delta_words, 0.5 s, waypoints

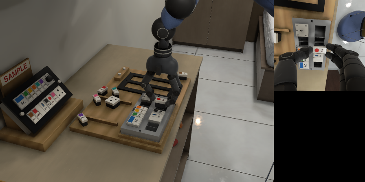R 83 577 858, 0 100 0, 94 0 -34, 40, tips 0 -32 176, 15 30 178, -15 31 178. Base. Camera 697, -1 54 84, 100 1 0

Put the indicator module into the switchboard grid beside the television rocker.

R down 3 away 1 tipaway 0 close 14t500508498i500493498m500496499 B500500500
